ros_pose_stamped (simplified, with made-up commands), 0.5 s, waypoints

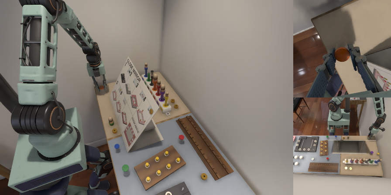R 233 425 46, 0 0 -100, 99 -10 0, 32. Base. Camera 226 -401 714, 26 67 -70, 93 -37 0
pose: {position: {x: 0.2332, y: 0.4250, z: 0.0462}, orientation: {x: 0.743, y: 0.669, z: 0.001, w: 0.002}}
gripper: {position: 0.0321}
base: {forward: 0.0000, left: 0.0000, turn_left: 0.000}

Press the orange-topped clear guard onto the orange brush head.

pose: {position: {x: 0.3073, y: 0.3907, z: 0.2222}, orientation: {x: 0.743, y: 0.669, z: 0.001, w: 0.002}}
gripper: {position: 0.0212}
base: {forward: 0.0000, left: 0.0001, turn_left: 0.000}
